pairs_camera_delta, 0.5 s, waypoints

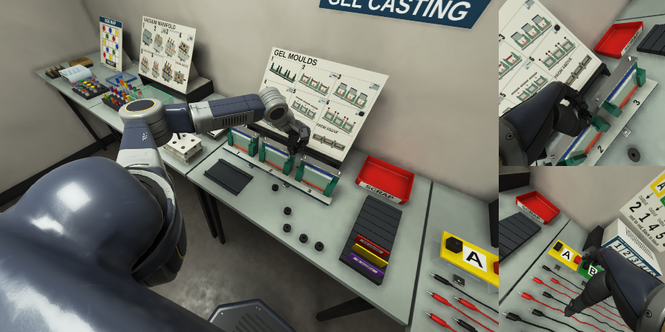R 540 242 337, 0 66 75, 60 -60 53, 96, tips 15 -12 123, 21 106 124, 4 106 125, -13 107 122, -28 104 102. L 161 -57 697, 0 66 75, -84 41 -36, 15, tips 18 -30 124, 23 -59 125, 6 -61 125, -10 -43 56, -22 -42 50. Base. Head 37 49. Camera 617, 0 -66 -75

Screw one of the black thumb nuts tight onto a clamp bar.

R: position x=+0 y=+0 z=+0 | L: position x=+0 y=-1 z=+0 rotation rx=+0.1 ry=+4.2 rz=+4.9 grip=-14 thumb thumb_x=-6 thumb_y=-29 thumb_z=-12 index index_x=-2 index_y=+14 index_z=-6 middle middle_x=+0 middle_y=+14 middle_z=-7 ring ring_x=+0 ring_y=+0 ring_z=+0 little little_x=+1 little_y=+1 little_z=+1 | base forward=+0 left=+0 turn_left=+0.0
